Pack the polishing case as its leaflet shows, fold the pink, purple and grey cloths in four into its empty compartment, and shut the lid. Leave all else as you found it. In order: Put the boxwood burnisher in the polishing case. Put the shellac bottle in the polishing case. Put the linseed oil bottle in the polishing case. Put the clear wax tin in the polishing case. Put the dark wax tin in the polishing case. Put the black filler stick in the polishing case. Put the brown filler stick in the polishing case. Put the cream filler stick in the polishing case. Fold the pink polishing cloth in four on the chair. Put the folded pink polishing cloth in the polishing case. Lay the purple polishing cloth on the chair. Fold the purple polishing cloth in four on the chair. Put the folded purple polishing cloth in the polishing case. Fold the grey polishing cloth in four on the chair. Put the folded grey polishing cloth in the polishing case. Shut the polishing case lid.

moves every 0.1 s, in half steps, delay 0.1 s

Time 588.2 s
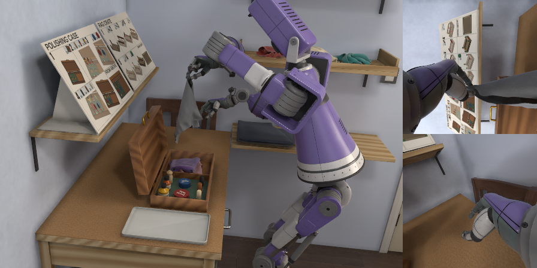C523 R510675714438565455442500581024t515520624i515574625m506543575r490540566e622668690 L491611654439551439578526443000t516460623i518444624m507455563r490457555e517568602

hold
hold
hold
hold
R501496494499500503500 L498502504
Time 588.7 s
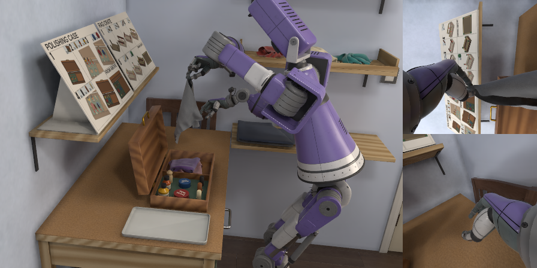C523 R510675714438565455442500581024t515520624i515574625m506543575r490540566e622668690 L491611654439551439578526443000t516460623i518444624m507455563r490457555e517568602

R503492486499502506500 L495502510
R506488472496506509500 L491504520e497520511
R509482461496508512500 L486506527e496530517
R508478457494508513500 L484508531e497536521
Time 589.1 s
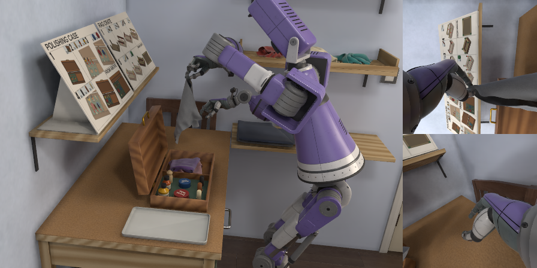C523 R511673709432559457445498583024t515520624i515574625m506543575r490540566e624671684 L489612658439551439578526443000t516460623i518444624m507455563r490457555e517572605

R508476457493510516500 L483504534e499532522
R508480457493510516500 L483508534e502536522
R507480455493510516500 L485506533e504532521
R505480452495510515500 L483506534e505536523
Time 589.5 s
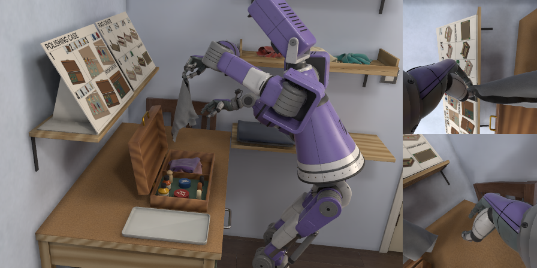C523 R512667699423549460452496587024t515520624i515574625m506543575r490540566e626676671 L486613666440551439579526444000t516460623i518444624m507455563r490457555e517580610

R504482453495508515500e511510446 L482508532e507534522
R501486452494508513500t500505499i500495499m500500499r500500499e514506454 L482510532e509534522
R498484452496510512500t500502500i500498500m501500500r499500500e511504453 L485504533e512530523
R496486448499510513500t500503500i500497500r500501500e507504446 L491504520e508520516
